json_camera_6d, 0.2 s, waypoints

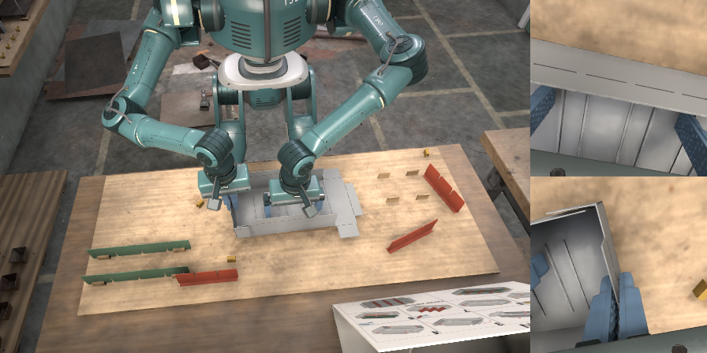R -79 68 895, 10 60 79, -99 16 1, 4. L 68 91 917, 2 61 79, -99 11 -6, 110. Base. Camera 833, -2 -61 -80
{"right": {"position": [-0.079, 0.068, 0.895], "rotation": [0.126, 0.784, -0.608, -0.986, 0.164, 0.006], "gripper": 0.004}, "left": {"position": [0.068, 0.091, 0.917], "rotation": [0.120, 0.782, -0.611, -0.993, 0.109, -0.055], "gripper": 0.110}, "base": [0.000, 0.000, 0.000]}

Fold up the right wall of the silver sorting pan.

{"right": {"position": [-0.074, 0.077, 0.906], "rotation": [0.127, 0.783, -0.609, -0.992, 0.116, -0.056], "gripper": 0.007}, "left": {"position": [0.072, 0.102, 0.936], "rotation": [0.114, 0.788, -0.605, -0.993, 0.093, -0.066], "gripper": 0.110}, "base": [0.000, 0.000, 0.000]}
